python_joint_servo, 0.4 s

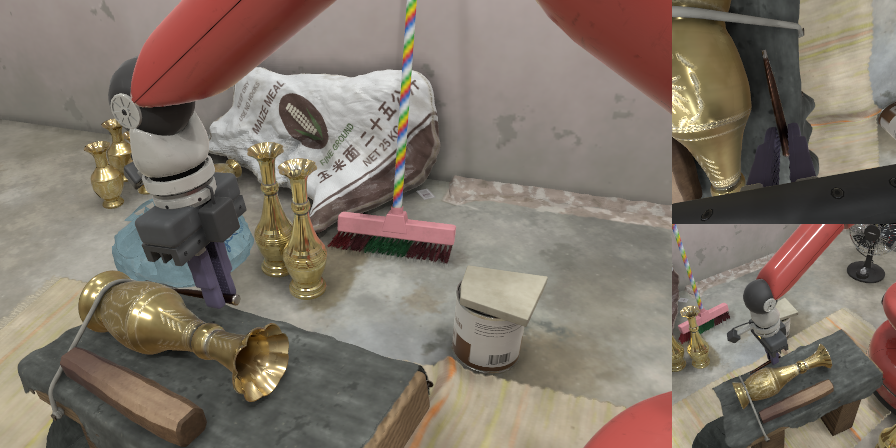R joints -60 58 22 73 -23 62 3, 249 561 293, -2 -16 -99, 99 -11 0, 10. Torso joints 88. Camera -176 244 711, 77 32 -55, 35 -94 -4
arm.servo_j([-1.039, 1.014, 0.388, 1.277, -0.403, 1.084, 0.044])
arm.gripper.move(0.010)
torso.move(0.088)

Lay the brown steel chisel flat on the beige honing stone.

arm.servo_j([-0.918, 0.874, 0.391, 1.416, -0.382, 1.069, -0.006])
arm.gripper.move(0.000)
